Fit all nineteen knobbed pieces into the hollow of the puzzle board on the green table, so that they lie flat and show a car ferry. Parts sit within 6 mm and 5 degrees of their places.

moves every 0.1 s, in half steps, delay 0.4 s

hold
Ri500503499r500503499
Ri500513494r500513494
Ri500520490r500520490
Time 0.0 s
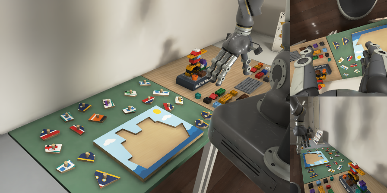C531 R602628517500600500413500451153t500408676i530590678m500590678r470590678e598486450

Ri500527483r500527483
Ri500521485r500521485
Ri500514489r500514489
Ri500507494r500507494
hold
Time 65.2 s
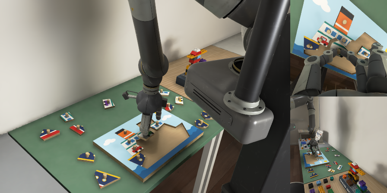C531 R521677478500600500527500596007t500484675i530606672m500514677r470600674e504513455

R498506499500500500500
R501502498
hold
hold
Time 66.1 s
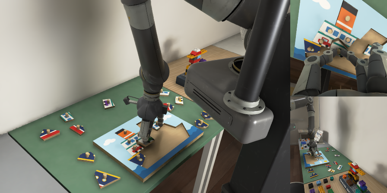C531 R521681476500600500530500595007t500484675i530606672m500514677r470599675e501518454

R497510501
R497510501
R496508501
R492504499
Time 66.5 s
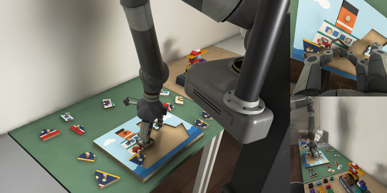C531 R521683476500600500530500596007t500484675i530606672m500514677r470599675e500520453

R492502499
hold
hold
R497500501t500506498i500501499m500490496
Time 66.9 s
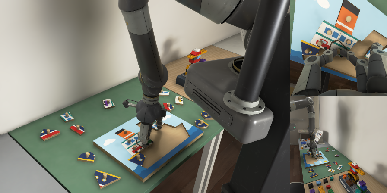C531 R520685476500600500530500596007t500484675i530606672m500514677r470599675e499522453

R498498499t500502499i500501500m500496499
Rt500499500i500501500m500501500
R500500500t500498500m500502500
Rt500497500m500503500
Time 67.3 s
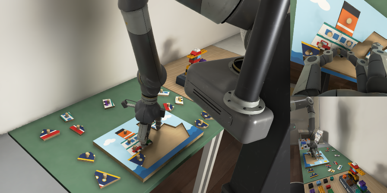C531 R519685476500600500530500596007t500484675i530606672m500514677r470599675e499522453

R500498500t500496500m500503500
R500490500t500488500i500508494m500512500r500512492
R499482502500498500500i500507495r500519488
R494474504500492500500t500491500i500513490m500509500r500519487
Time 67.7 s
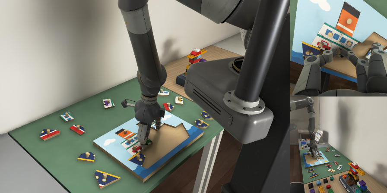C531 R519685476500600500530500596012t500482675i530606672m500516678r470599675e500521453

R483468507500484500500r500514490
R466472514501468498500e531458534
R451480521501456498500e538464557
R449488525500456500500r500505496e533478560
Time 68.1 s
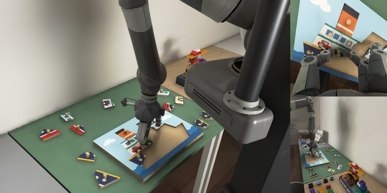C531 R519682476500600500528500596032t500472675i530608670m500527678r470614666e502517454

R456494523499462502500r500505496e518492535
R461500516500466500500i500512489r500503497e496504494
R461500514500466500500e479512461
R456498517500462500500r500502498e475516454
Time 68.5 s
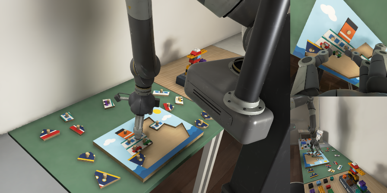C531 R510676480500600501502499600037t500469675i530614666m500529678r470621661e508510463

R435498529500444500500i500508493e475522460
R415500539500424500500i500505496r500504496
R406500542500416500500i500505496
R403500543500414500500i500501499
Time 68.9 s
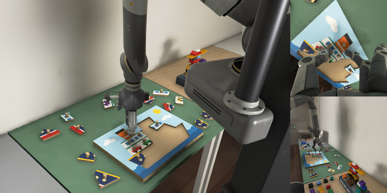C531 R501676484500600500475500597037t500469675i530619662m500529678r470622660e505512458

R403500545500414500500r500503497
R403500543502414501500r500503497
R403500543501414503500e490540522
R405500544499416502500i500502498
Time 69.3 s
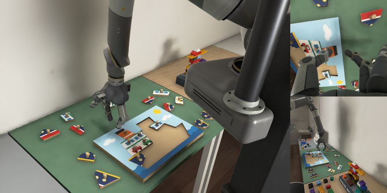C531 R482676492500600500426500567037t500469675i530625657m500529678r470622660e501519455

R405500544500416500500
R405500544501418503500r500503497
R414504536501426503500
R428508531501438503500
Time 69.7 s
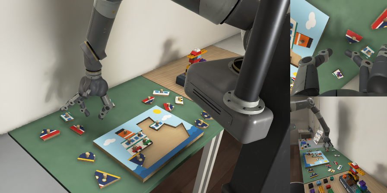C531 R461676502500600500400500507037t500469675i530623658m500529678r470621660e499528460

R447514525501454503500r500503497
R465518518499468502500
R480518510499482502500r500503497
R488516504501492503500r500503497
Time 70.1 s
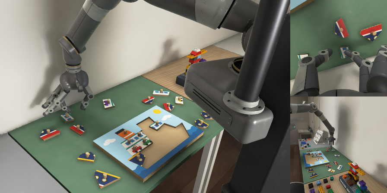C531 R441677511501600500414501449037t500469675i530623659m500529678r470620661e498542468

R496510501r500503497
R500506500r500503497
hold
hold
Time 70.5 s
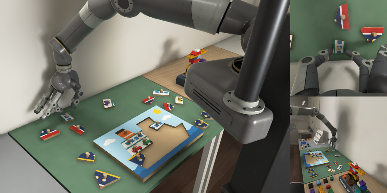C531 R434681514501600500427500432037t500469675i530623659m500529678r470618663e498550471

hold
R500508500t500504500i500502498m500496500r500509492
R500518500
R500522500m500496500
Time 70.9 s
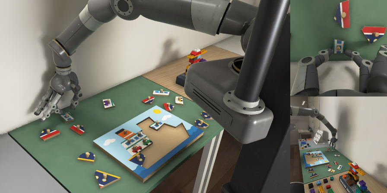C531 R434682514500600500427500431037t500469675i530623659m500529678r470616665e498551471

R500520500t500504500m500496500
R500516500m500496500
R497508501t500504500m500496500
R500504500m500496500
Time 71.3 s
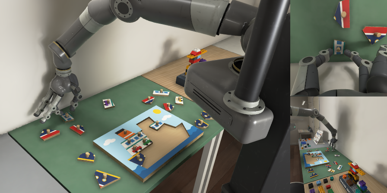C531 R434685514500600500427500432031t500472675i530622659m500526678r470620661e498554471

Rt500503500m500496500
Rt500503500m500496500
Rt500503500m500496500
Rt500503500m500496500
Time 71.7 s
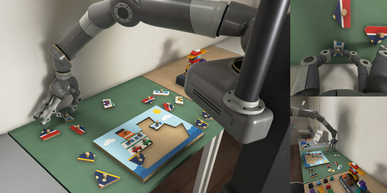C531 R434687514500600500427500432022t500476675i530622659m500521678r470620661e498556471

Rt500503500m500496500
R500494500t500503500m500496500
R502486501t500503501m500496500
R509476499500502500500t500499501m500499500
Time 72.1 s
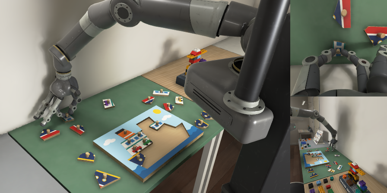C531 R434687514500600500427500432014t500479675i530622659m500516678r470620661e498556471

R518466496500508500500t500502499i500501499m500494497r500503497
R539460490498518499500t500506497i500498502m500489495r500499500e501432484
R563462487498528499500t500509496i500493505m500487494r500495504
R586468482500540500500i500492507r500494505
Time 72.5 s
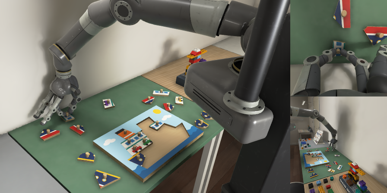C531 R434685514500600501427500432010t500481676i530622659m500514678r470620661e498553471

R604474478500548500500t500508497i500492506m500487495r500495503
R618486474499554497500i500495503r500497502
R623496472499556497500i500496503r500497502
R625500472499558497500i500495503r500493504
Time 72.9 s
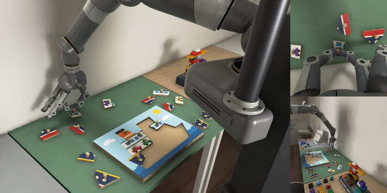C531 R447677511499600500414499449008t500482675i530614666m500512677r470613667e499535468

R625500472499558497500t500508497i500495503r500495503
R625502472499556497500i500498501r500496502e528460518
R625502472498556499500i500497501r500495502e535464533
R625500474498556499500e546466551
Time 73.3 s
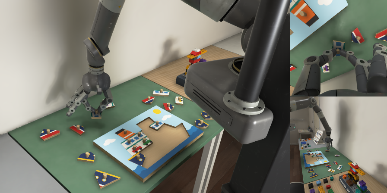C531 R474675505499600500401499490007t500482675i530608670m500512677r470608670e505519468

R620500475499554497500i500496502r500495503e561472571
R605502476499548497500i500494503r500494503e569482582
R589506481498540499500e571494583
R566510486500530500500i500496502r500498501e562506573
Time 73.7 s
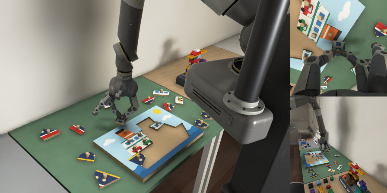C531 R501675499499600500406499533007t500482675i530603673m500512677r470601673e514510476

R548516489498522499500i500497501r500498500e550516563
R528518492498512499500e532520544
R513518498500506500500
R505514497
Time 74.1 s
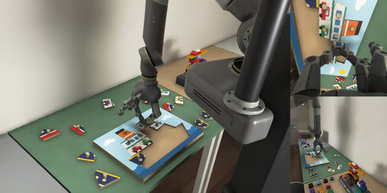C531 R521676495500600501421499561007t500482675i530598675m500512677r470596676e530508494

R501512498
R500508500
R499504502
hold
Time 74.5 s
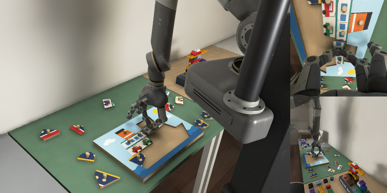C531 R525680494500600500425500566007t500482675i530595676m500512677r470594676e535512502

hold
R501502503500502500500
R501504504
R499508504500502500500
